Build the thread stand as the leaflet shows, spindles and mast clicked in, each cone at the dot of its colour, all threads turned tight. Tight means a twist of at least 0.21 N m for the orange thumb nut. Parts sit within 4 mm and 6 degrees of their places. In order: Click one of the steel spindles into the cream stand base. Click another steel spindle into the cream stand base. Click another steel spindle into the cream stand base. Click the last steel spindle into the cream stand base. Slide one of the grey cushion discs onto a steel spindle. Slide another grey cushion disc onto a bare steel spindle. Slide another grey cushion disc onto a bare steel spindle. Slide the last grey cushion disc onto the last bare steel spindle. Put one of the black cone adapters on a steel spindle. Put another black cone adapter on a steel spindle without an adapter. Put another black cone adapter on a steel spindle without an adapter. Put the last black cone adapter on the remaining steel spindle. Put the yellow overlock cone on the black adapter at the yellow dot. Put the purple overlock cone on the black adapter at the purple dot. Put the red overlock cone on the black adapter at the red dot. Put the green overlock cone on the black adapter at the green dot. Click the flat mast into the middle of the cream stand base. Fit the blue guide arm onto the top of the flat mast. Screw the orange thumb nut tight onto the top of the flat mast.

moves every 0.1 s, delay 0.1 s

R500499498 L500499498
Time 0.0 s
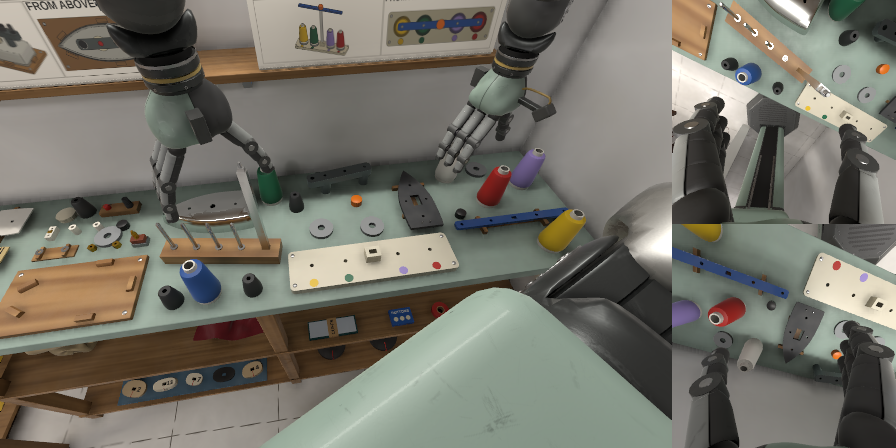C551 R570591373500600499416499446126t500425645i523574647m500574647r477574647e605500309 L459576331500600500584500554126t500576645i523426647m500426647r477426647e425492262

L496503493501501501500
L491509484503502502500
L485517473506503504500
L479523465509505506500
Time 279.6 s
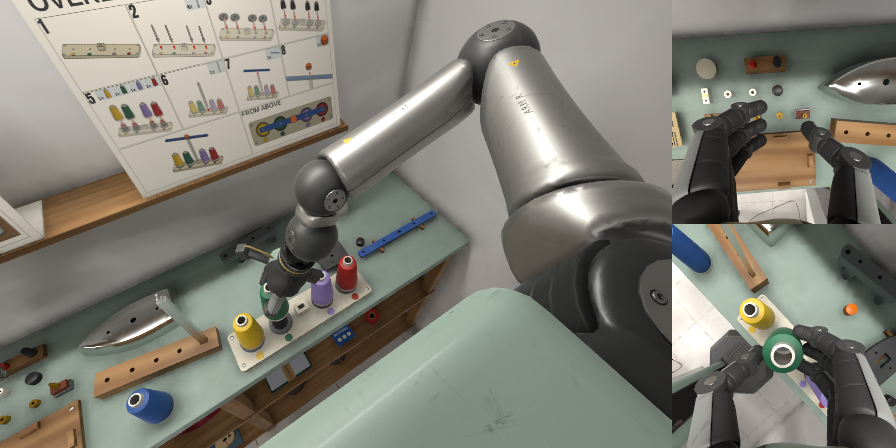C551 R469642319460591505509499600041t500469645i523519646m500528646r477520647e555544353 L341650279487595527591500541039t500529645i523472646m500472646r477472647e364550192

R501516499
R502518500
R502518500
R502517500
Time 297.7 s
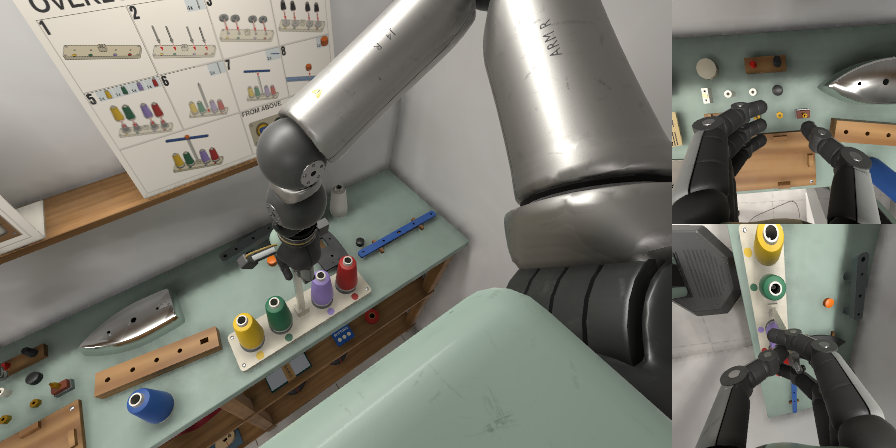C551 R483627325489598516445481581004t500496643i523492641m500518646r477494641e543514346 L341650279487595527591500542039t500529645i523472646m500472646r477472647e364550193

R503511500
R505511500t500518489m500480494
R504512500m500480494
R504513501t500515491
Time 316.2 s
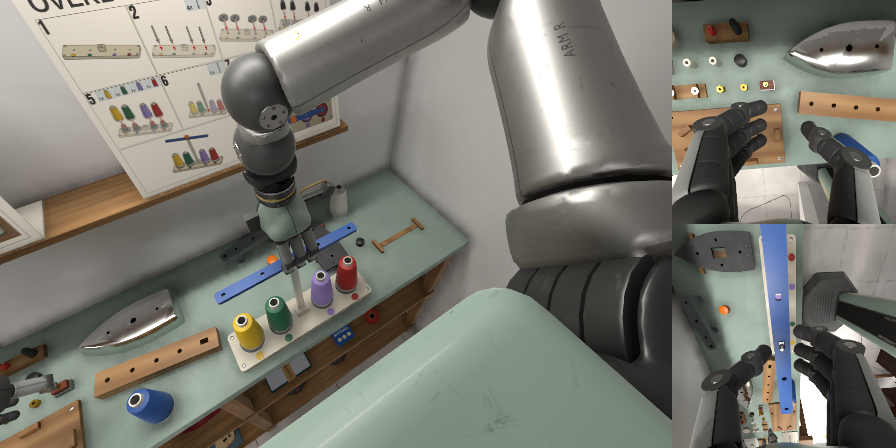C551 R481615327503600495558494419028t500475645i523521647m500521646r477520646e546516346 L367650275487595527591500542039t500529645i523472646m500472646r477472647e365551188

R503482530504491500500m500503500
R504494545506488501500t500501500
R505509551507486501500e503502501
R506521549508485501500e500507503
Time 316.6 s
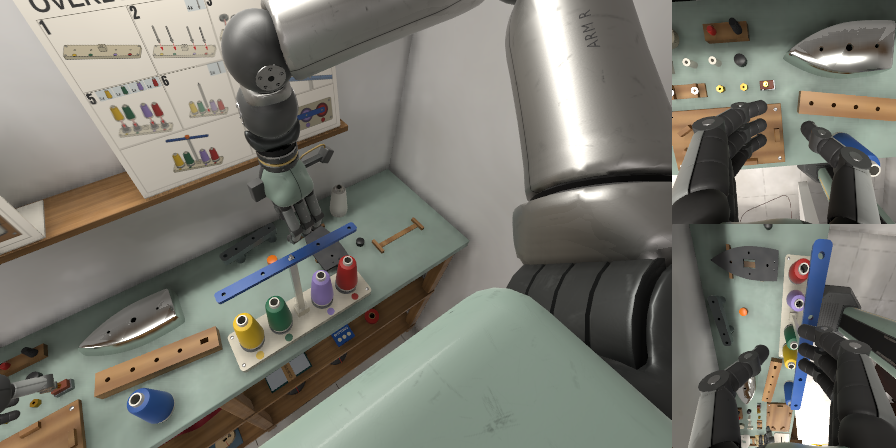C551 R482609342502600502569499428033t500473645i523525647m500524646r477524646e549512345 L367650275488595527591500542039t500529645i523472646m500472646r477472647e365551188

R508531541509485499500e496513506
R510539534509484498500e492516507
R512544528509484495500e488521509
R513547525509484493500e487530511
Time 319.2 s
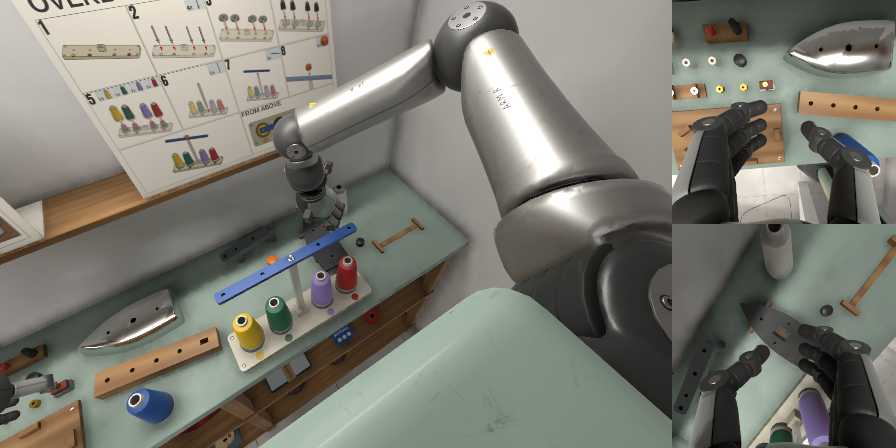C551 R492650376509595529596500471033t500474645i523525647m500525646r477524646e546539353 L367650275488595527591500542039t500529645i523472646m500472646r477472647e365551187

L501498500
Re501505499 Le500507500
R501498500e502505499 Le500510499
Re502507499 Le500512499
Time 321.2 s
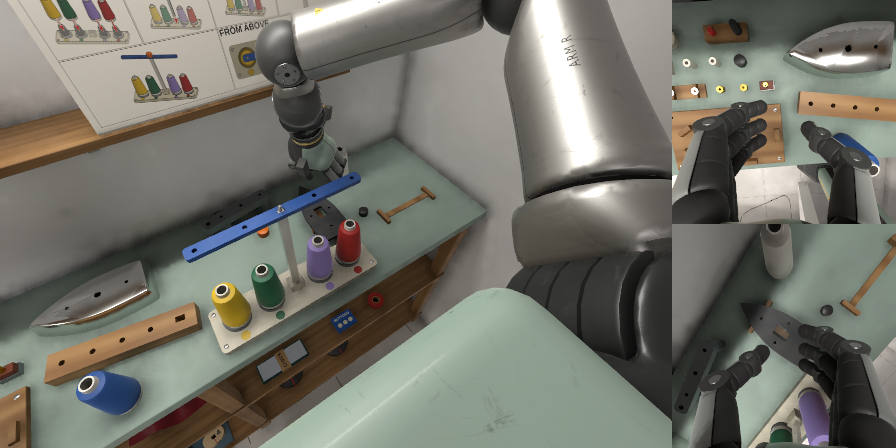C551 R492614376509595529596500471033t500474645i523525647m500525646r477524646e553520348 L367613275488595527591500542039t500529645i523472646m500472646r477472647e366541183

Re501512496 Le500514503
Re501512496 Le501513503
Re501512496 Le501511503
Re500510495 Le502508502
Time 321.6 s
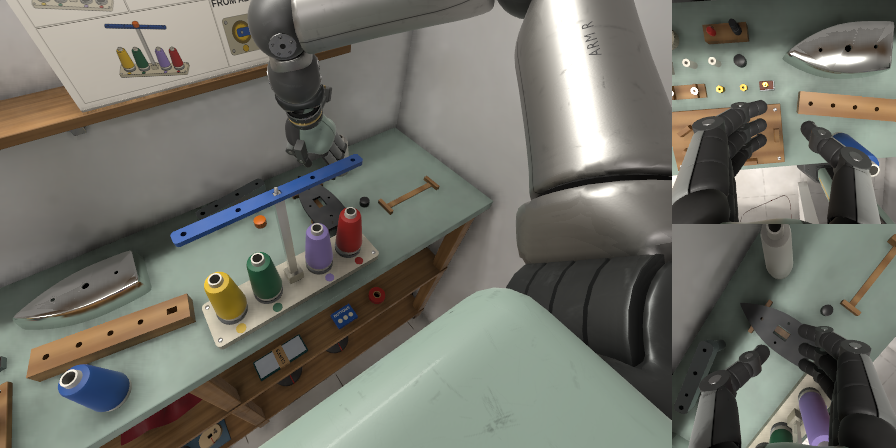C551 R492604376509595529596500471033t500474645i523525647m500525646r477524646e555515346 L367604275488595527591500541039t500529645i523472646m500472646r477472647e366537183

Re499509494 Le503506502
Re499508493 Le503505502
Re499507493 L501500499e504505502
Re499507493 Le504504501
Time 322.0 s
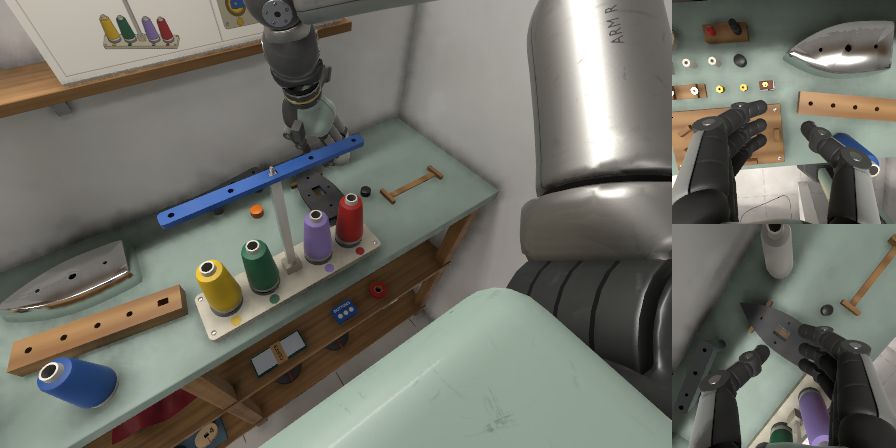C551 R492595376509595529596500471033t500474645i523525647m500525646r477524646e555510343 L367594275488595527591500541039t500529645i523472646m500472646r477472647e368531183

Re498506494 Le503503501
Re498504494 Le503502502
Re498504495 Le503502502
R501500500e498504496 Le503502501
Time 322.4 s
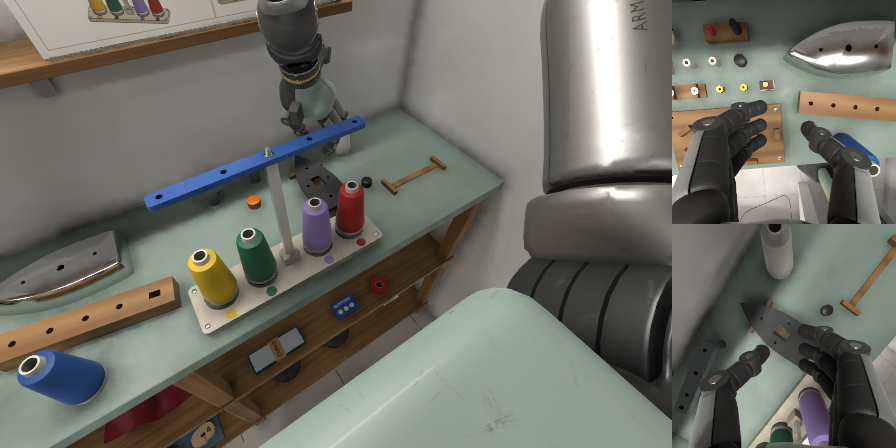C551 R492587376509595529596500471033t500474645i523525647m500525646r477524646e555505340 L367587275487595527591500541039t500529645i523472646m500472646r477472647e369526183

Re498504496 L501500500e502501501
Le502501502
hold
R501500499
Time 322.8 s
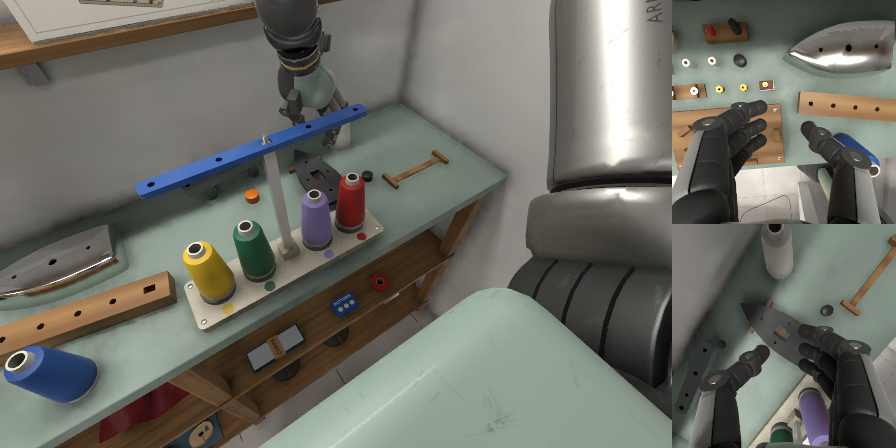C551 R492583376509595529596500471033t500474645i523525647m500525646r477524646e555502339 L367583275487595527591500542039t500529645i523472646m500472646r477472647e370522183

hold
hold
hold
R490507495500495501500t500497500i500503499m500503500r500503500e493498497
R478514490500490502500t500494500i500505499m500505500r500506500e488500499
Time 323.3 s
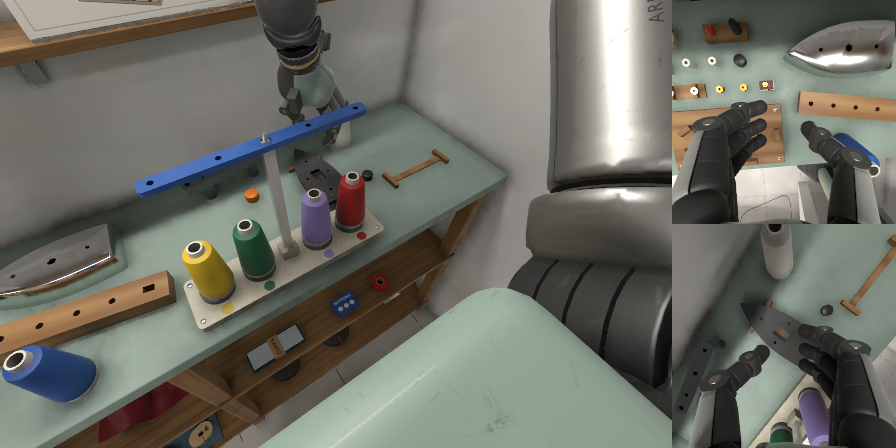C551 R492583376509595529596500471033t500474645i523525647m500525646r477524646e555502338 L367583275487595527591500542039t500529645i523472646m500472646r477472647e370522183

R472515485501485503500i500505500e489503502
R472513482502483503500
R475510478502482503500
R478507476501481502500
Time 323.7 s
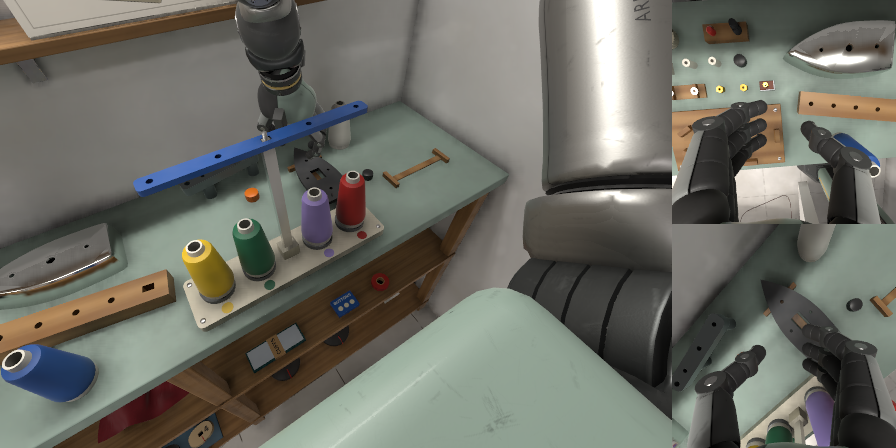C551 R479589369499595532600503494043t500469645i523530647m500529646r477530646e551502339 L367582275487595527591500542039t500529645i523472646m500472646r477472647e371522183

R484505476500482501500
R486507478499483500500
R483511487498482498500
R477515498496482497500
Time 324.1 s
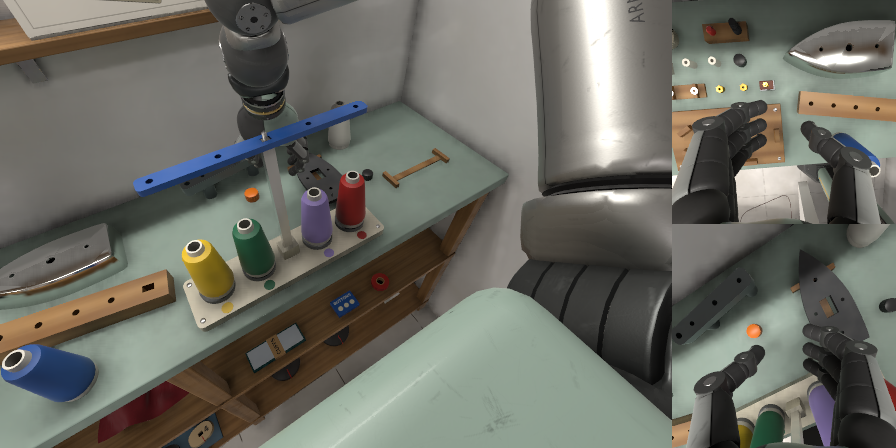C551 R472591360491595531598504517044t500468645i523530647m500530646r477530646e550502339 L367582275487595527591500542039t500529645i523472646m500472646r477472647e370522184

R474518505495482497500
R475520508495483496500
R479522510496485497500
R484523510497487498500e480513504
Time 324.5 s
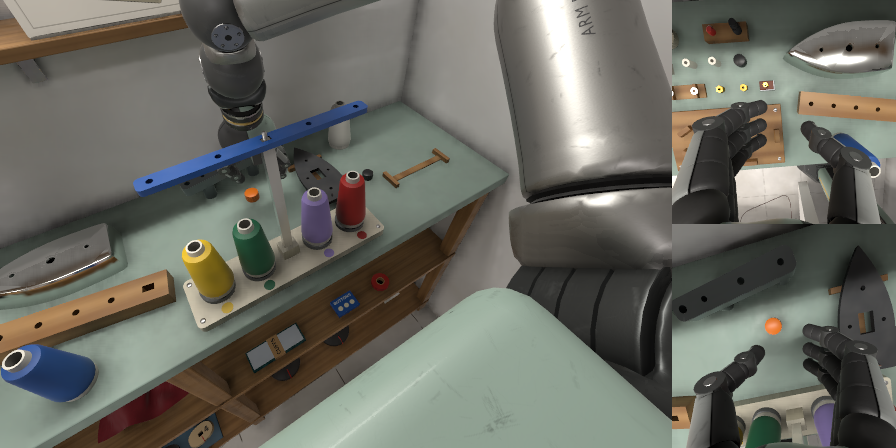C551 R461599361489597522590501543044t500468645i523530647m500530646r477530646e540506341 L367582275487595527591500542039t500529645i523472646m500472646r477472647e371522183

R492517507499492499500e488508502
R498508504500496500500
hold
hold
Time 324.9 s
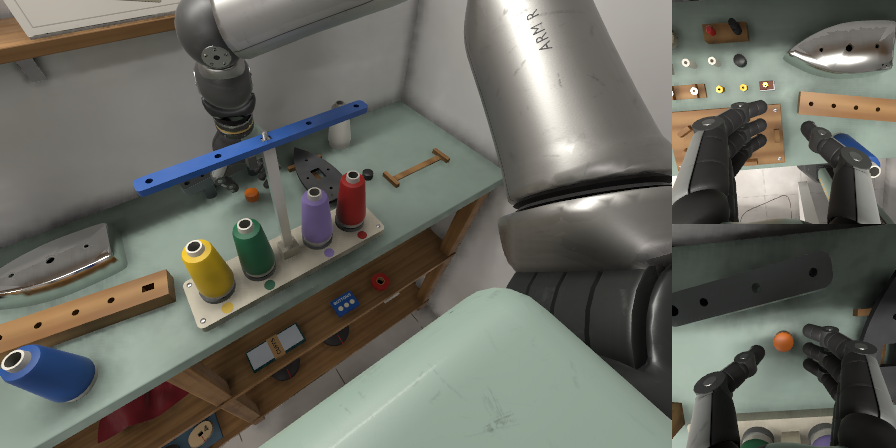C551 R456606364489598517584500555044t500468645i523530647m500530646r477530646e534510342 L367582275487595527591500542039t500529645i523472646m500472646r477472647e371522183

hold
hold
hold
R501506500496500498500
R500511500492500495500t500502500i500498500m500499500r500499500
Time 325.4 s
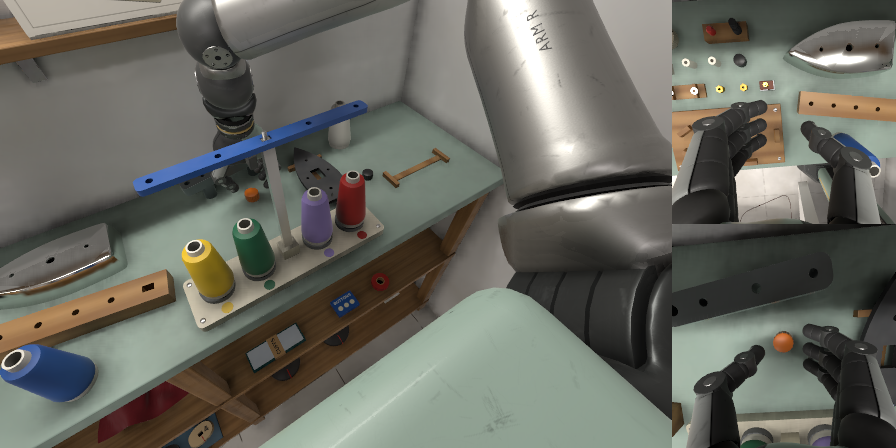C551 R456607364489598517584500555044t500468645i523530647m500530646r477530646e534510342 L367582275487595527591500542039t500529645i523472646m500472646r477472647e371522183

R500514501491500494500t500505500i500495500m500495500r500495500
R500513501492500495500t500509500i500491500m500492500r500492500
R501512500493500496500t500511500i500489500m500490500r500489500
R501510500494500496500t500502500i500499500m500499500r500499500
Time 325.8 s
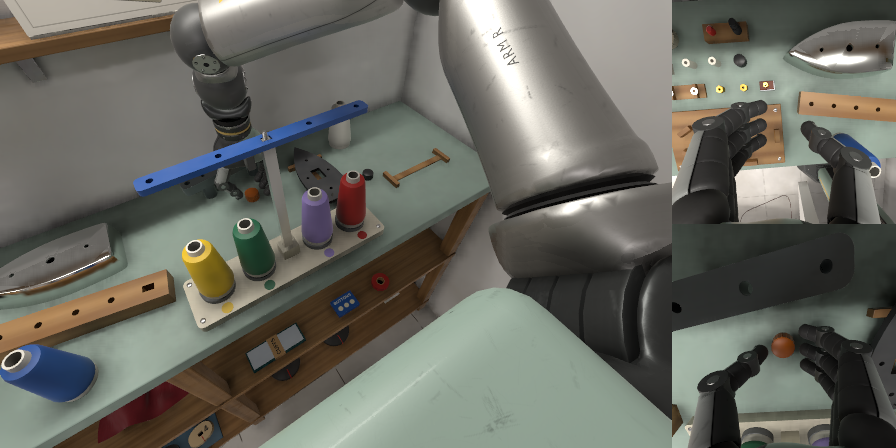C551 R456613364497600504584501555033t500474645i523524647m500524646r477525646e528514343 L367582275487595527591500542039t500529645i523472646m500472646r477472647e371522183

R502505500t500506498i500497499m500498499r500498499
Rt500509497i500496499m500496499r500496499
Rt500510497i500494499m500494499
hold
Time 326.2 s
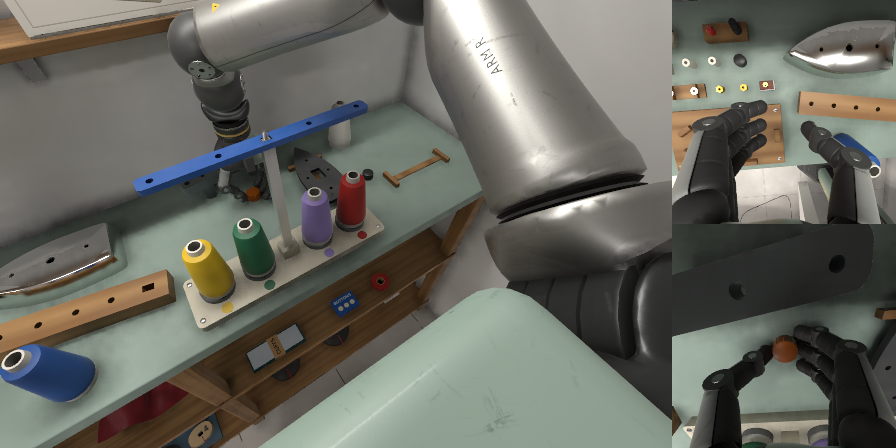C551 R456615364500600500584500555025t500480644i523519646m500522646r477520646e524516343 L367582275487595527591500542039t500529645i523472646m500472646r477472647e371522183

Rm500492498r500497499
Ri500498500m500491498r500498500
Rt500505499m500490498r500498500
hold
Rt500506499
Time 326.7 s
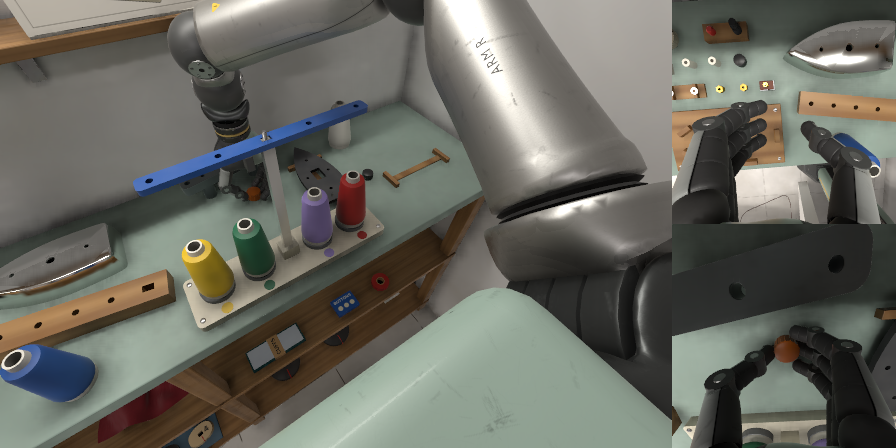C551 R456615364500600500584500555024t500481644i523515646m500523647r477516645e524516343 L367582275487595527591500542039t500529645i523472646m500472646r477472647e371522183

Ri500499500r500499500
R501500500t500507498m500490498
hold
hold
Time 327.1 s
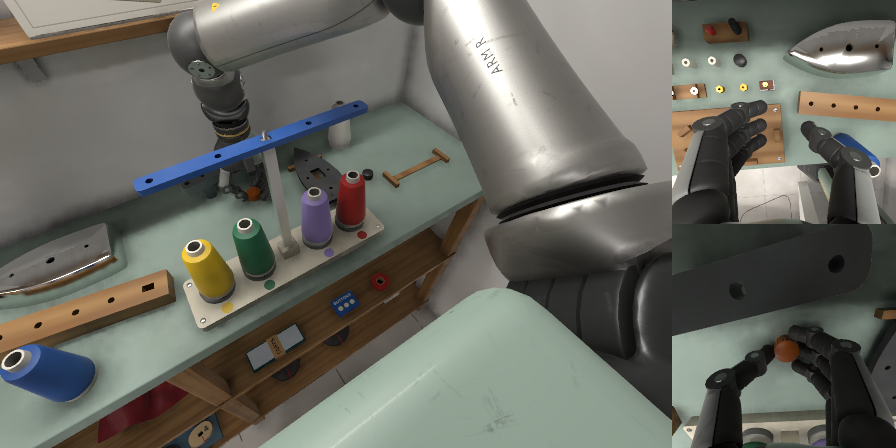C551 R456615364500600500584500555023t500481644i523514646m500522647r477515645e524516343 L367582275487595527591500542039t500529645i523472646m500472646r477472647e371522183

R501495499502500502500
R502490499504500503500
R503487498506500504500t500506498i500499500r500499500
R503487497507500505500
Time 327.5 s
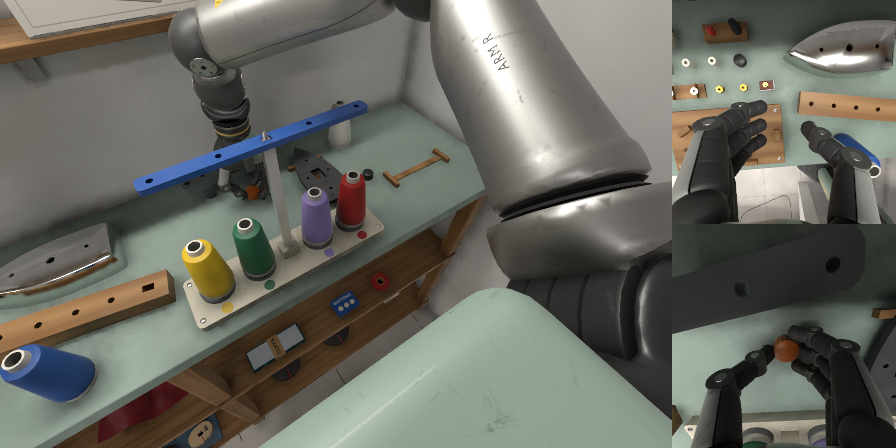C551 R456613364498600503584500555023t500481644i523514646m500522647r477515645e527515343 L367582275488595527591500542039t500529645i523472646m500472646r477472647e371522183

R503486496509500506500
R503484495509500506500t500505499m500490497
R505480490505497504500i500501500r500501500
R507473484500494502500
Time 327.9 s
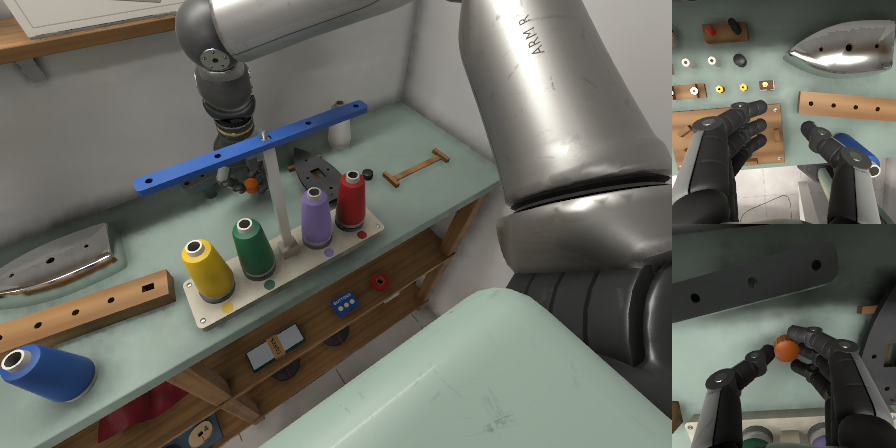C551 R457607363490598515584500555023t500481644i523513646m500522647r477514645e534511342 L367582275488595527591500542039t500529645i523472646m500472646r477472647e371522183

R508466478495491501500t500505499m500492498
R507460473493488502500t500504499
R505458472492485503500m500491497
R504459473492484503500e518484490
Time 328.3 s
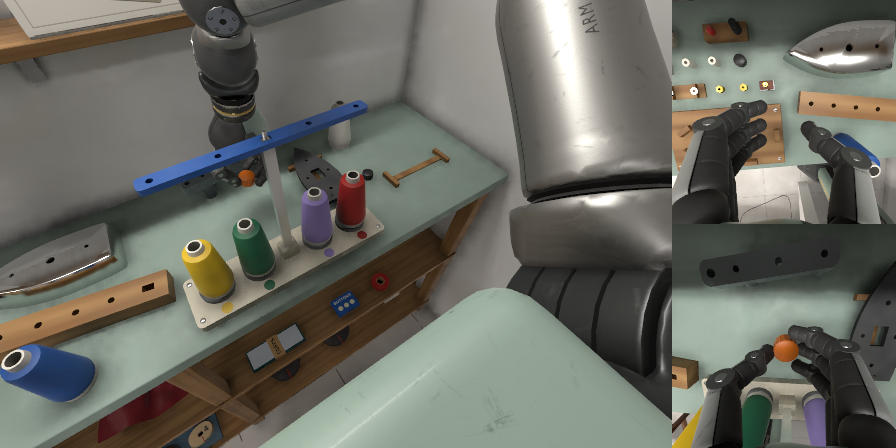C551 R459593354485598510576505565024t500481645i523514646m500522647r477515645e543504340 L367582275488595527591500542039t500529645i523472646m500472646r477472647e371522183

R503459475492484503500
R501457478494483502500i500501500m500492498
R501454485497483500500
R503452492499482499500
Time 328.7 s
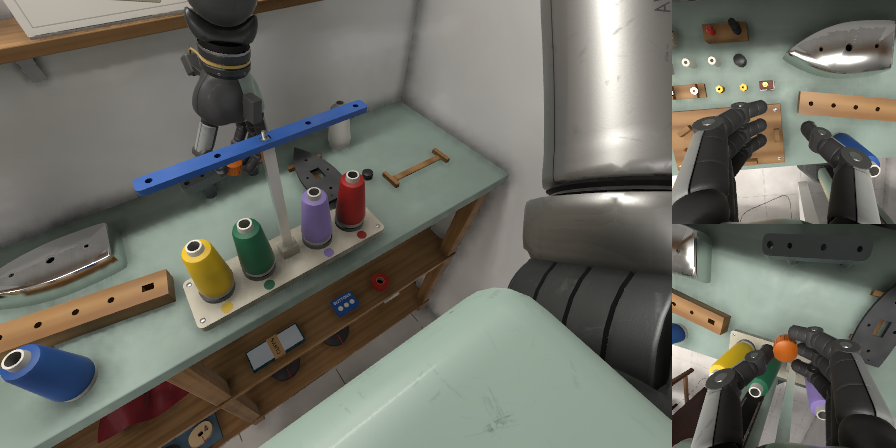C551 R460575343480598496557515580024t500480645i523514646m500521647r477515645e550497335 L367582275487595527591500542039t500529645i523472646m500472646r477472647e370522184

R509451498501482498500
R517455500504484496500
R526459494506485494500e500467462
R532465485507485493500e507466457
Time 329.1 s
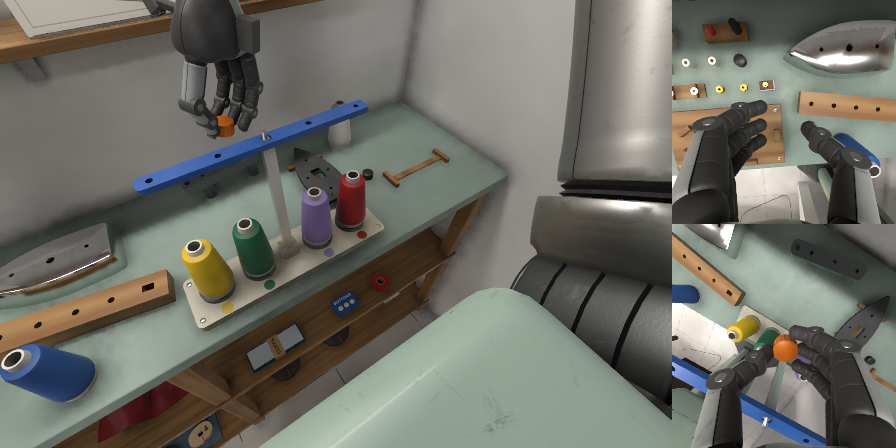C551 R464555341485599493535512593024t500480645i523515646m500522647r477515645e550487326 L367582275487595527591500542039t500529645i523472646m500472646r477472647e371522184

R536469477507486493500e513472459
R537475473506487493500
R533484475504490495500
R525492480502494497500
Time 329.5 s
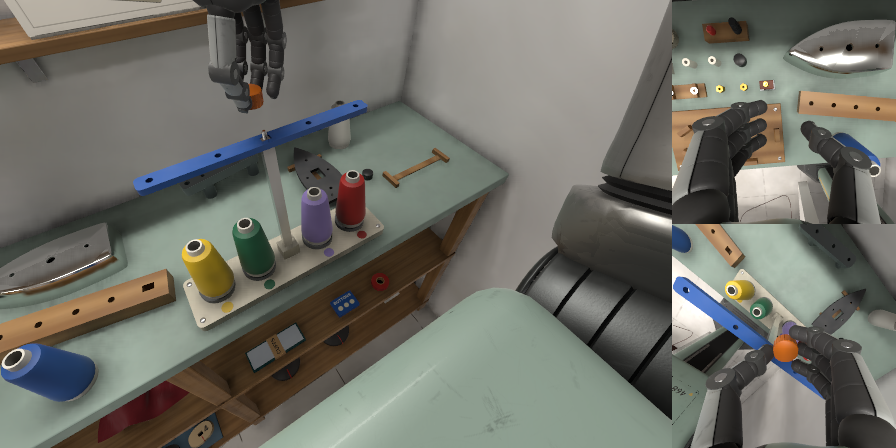C551 R478542333495600501515500599024t500480645i523515646m500522647r477515645e556475309 L367582275488595527591500542039t500529645i523472646m500472646r477472647e370522184

R515498488
R506502495
R502502498500500499500
hold
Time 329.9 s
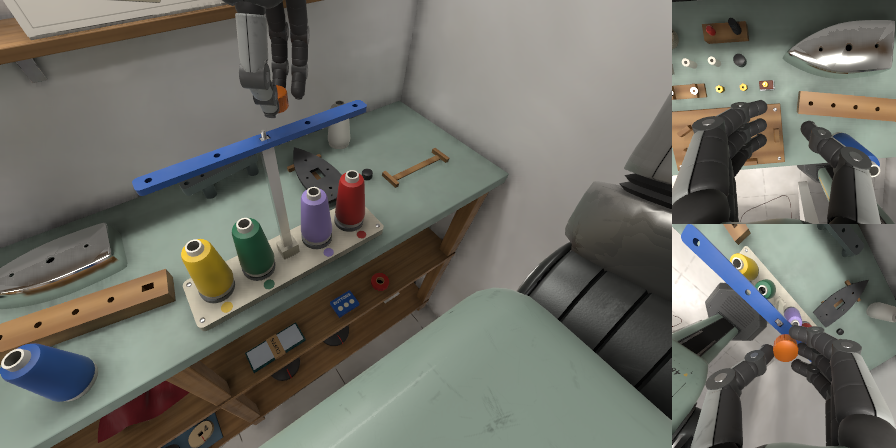C551 R485540327497600503510497599024t500480645i523515646m500522647r477515645e562474305 L366582275487595527591500542039t500529645i523472646m500472646r477472647e370522184

hold
hold
hold
hold
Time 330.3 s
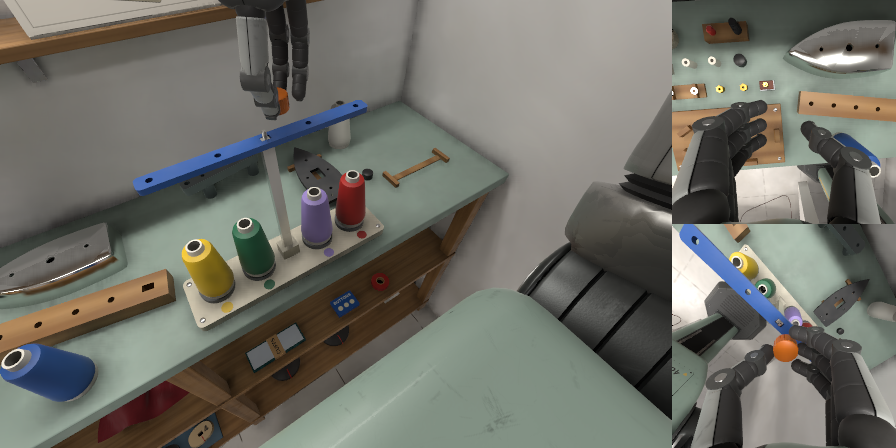C551 R485540327498600503510497599024t500480645i523515646m500522647r477515645e561473305 L366582275487595527591500542039t500529645i523472646m500472646r477472647e370522184

hold
R497503499499500500500
R494507498
R492509498498500500500
R492509499498500500500
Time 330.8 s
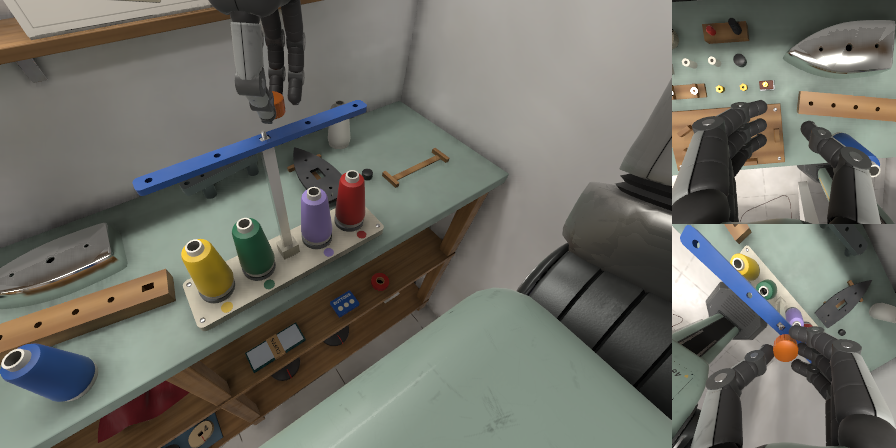C551 R483542327498600502510498600024t500480645i523515646m500522647r477515645e560474306 L366582275487595527591500542039t500529645i523472646m500472646r477472647e370522184

R494508499
R497506499499500500500
R500503499
hold
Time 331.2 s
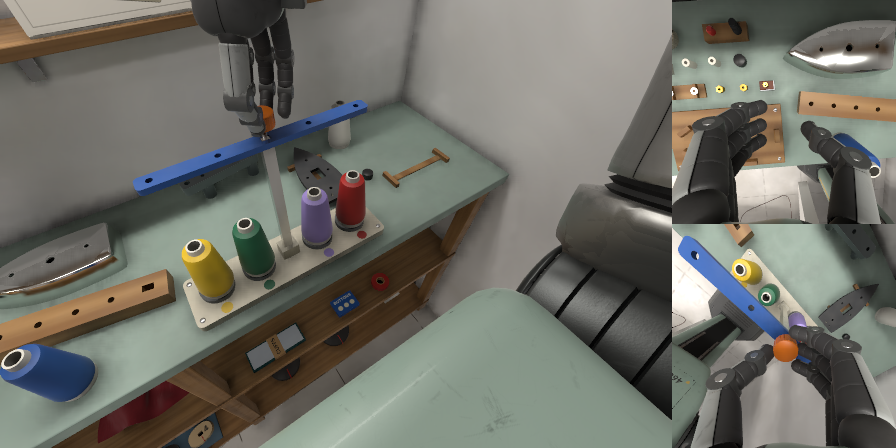C551 R480546326499600500510500600024t500480645i523515646m500522647r477515645e557475309 L366582275487595527591500542039t500529645i523472646m500472646r477472647e370522184

hold
hold
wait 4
R502501500
R502503500
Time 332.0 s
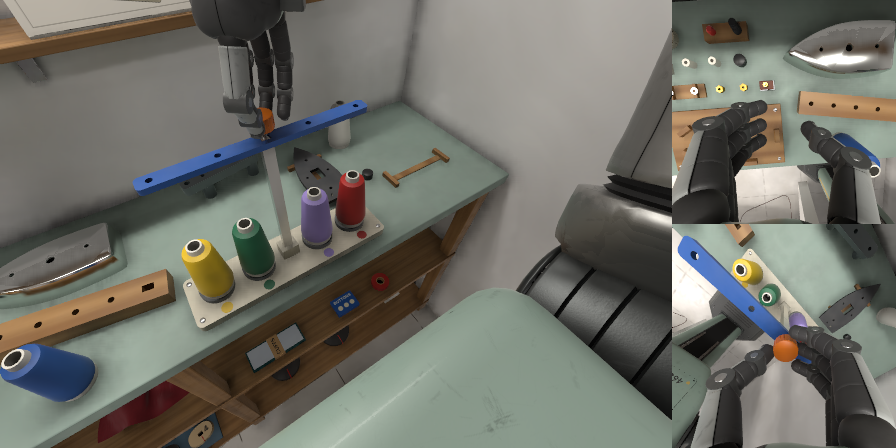C551 R480546326499600499510501600024t500480645i523515646m500522647r477515645e557475309 L366582275487595527591500542039t500529645i523472646m500472646r477472647e370522184

R502504500
R501504500
R501505500
R501505500
